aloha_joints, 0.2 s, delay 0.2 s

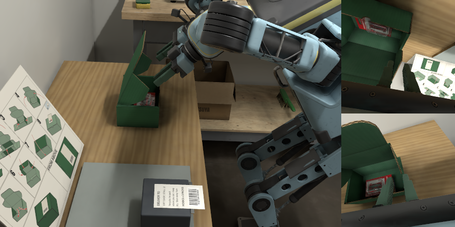R joints 149 25 -118 133 49 -80 119, 502 -93 890, 75 -1 -66, -2 -100 -1, 22. L joints 150 27 -117 132 -126 78 116, 504 99 894, 71 1 -70, -4 100 -2, 22. Torso joints 308. Base. Camera 496 1166 1450, -3 -84 -54, -100 0 5
[2.618, 0.465, -2.036, 2.299, -2.205, 1.357, 2.017, 0.20, 2.608, 0.428, -2.062, 2.322, 0.855, -1.392, 2.081, 0.20, 0.308, 0.000, 0.000, 0.000]

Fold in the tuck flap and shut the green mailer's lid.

[2.620, 0.498, -2.036, 2.314, -2.203, 1.352, 1.999, 0.20, 2.618, 0.442, -2.052, 2.324, 0.870, -1.371, 2.036, 0.20, 0.309, 0.000, 0.000, 0.000]
